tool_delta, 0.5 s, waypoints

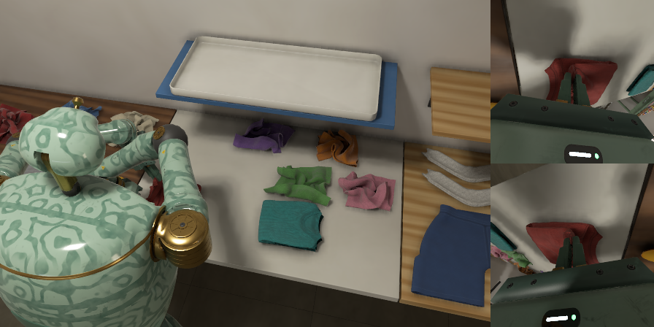R -379 1164 864, 47 88 8, -87 45 23, 5. L -351 1164 989, 41 89 -19, 87 -44 -21, 7. Base. Camera 1217, -3 74 67, 100 4 0

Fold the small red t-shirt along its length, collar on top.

R503512515507500499495 L501486514493501501500 B500500500
